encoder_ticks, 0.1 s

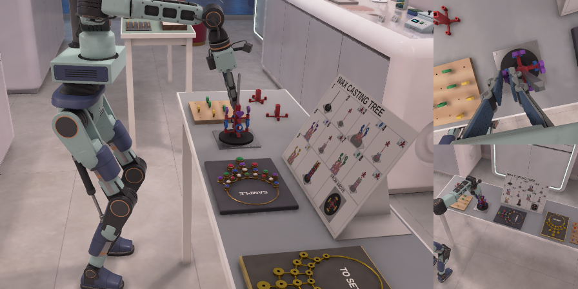R joints 80 72 83 88 -70 68 -7, 547 -317 121, 27 6 -96, 20 -98 -1, 15. Torso joints 387. Base. Camera 516 -1766 658, -1 90 -43, 100 3 3
2964,2871,2991,3048,1255,2819,1970,15,387,0,0,2048

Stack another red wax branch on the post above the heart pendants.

2968,2875,3003,3050,1249,2830,1972,15,388,0,0,2048
